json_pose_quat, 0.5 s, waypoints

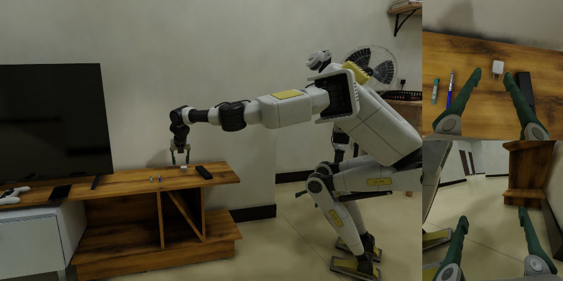R 311 -137 223, 32 94 -12, 95 -31 8, 124. L 882 381 542, 38 -41 -83, -73 -68 0, 56. Camera -11 1404 988, 54 -81 -24, -83 -55 -3
{"right": {"position": [0.311, -0.137, 0.223], "rotation": [0.362, -0.591, -0.460, -0.555], "gripper": 0.124}, "left": {"position": [0.882, 0.381, 0.542], "rotation": [0.116, 0.877, -0.383, 0.267], "gripper": 0.056}}

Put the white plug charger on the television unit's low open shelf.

{"left": {"position": [0.895, 0.343, 0.513], "rotation": [0.114, 0.877, -0.382, 0.267]}}
